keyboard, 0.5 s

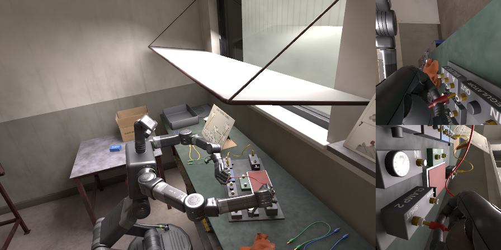R 330 920 936, 70 68 22, -29 0 96, 1, tips 17 35 106, 18 56 109, 6 45 63, -10 44 56, -22 42 51. L 123 914 1092, 63 68 -36, 49 0 87, 1, tips 18 -35 106, 19 -56 108, 7 -45 62, -10 -43 55, -22 -42 50. Base. Camera 1025, -6 42 90, 99 13 0

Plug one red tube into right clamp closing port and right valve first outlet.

R> a3 s1 x1 thumb 0 2 0 index 1 -3 -3 L> x1
